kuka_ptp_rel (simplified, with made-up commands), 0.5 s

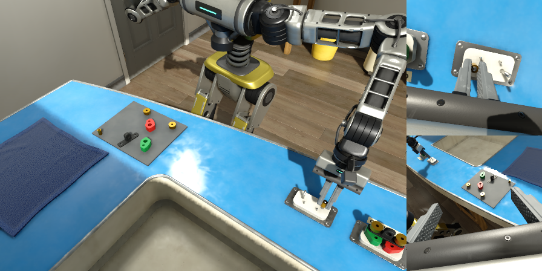R joints 8 57 58 138 -51 93 -3, 250 -246 323, 46 77 -44, 86 -50 2, 110. L joints 67 110 -85 99 -83 53 -5, 305 596 42, 33 5 -94, 14 -99 0, 11. Torso joints 398. Base. Camera 784 671 688, -48 -51 -72, -71 70 -3

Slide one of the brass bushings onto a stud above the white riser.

L: PTP_REL {A1 -0.47, A2 -0.46, A3 -1.11, A4 -0.30, A5 -0.08, A6 -1.57, A7 -0.03}
L: GRIP(0.1)
